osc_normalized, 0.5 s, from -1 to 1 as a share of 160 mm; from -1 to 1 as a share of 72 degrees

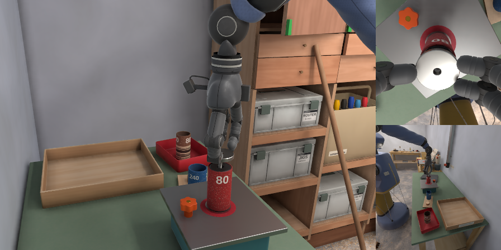R 699 0 1042, 0 0 -100, -27 -96 0, 43, tips 0 -36 159, 15 30 160, -15 30 160. Camera 727 656 1338, 7 -94 -34, -100 -8 2

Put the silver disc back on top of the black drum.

[-0.005, -0.002, -0.075, 0.000, 0.000, 0.000, 0.63, 0.000, 0.000, 0.000, 0.000, 0.000, 0.000, 0.000, 0.000, 0.000]
